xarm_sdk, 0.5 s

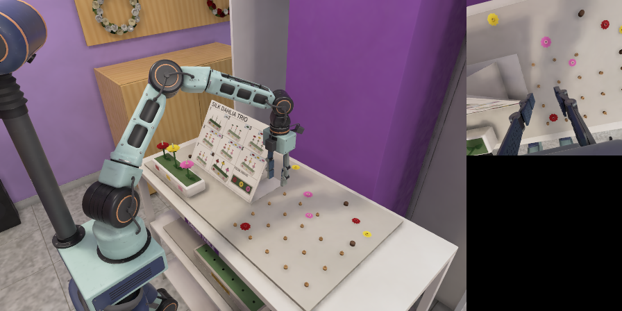R 565 -101 153, 0 1 -100, 1 -100 -1, 50. Base. Camera -136 -698 819, 55 65 -53, 75 -66 -4
arm.set_servo_cartesian([565.4, -100.8, 153.0, -179.5, 0.2, 0.3])
arm.set_gripper_position(309)
base.move(0.0, 0.0, 0.0)

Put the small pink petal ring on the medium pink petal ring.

arm.set_servo_cartesian([669.0, -132.3, 90.7, -179.8, -0.2, -2.5])
base.move(0.0, 0.1, 0.0)
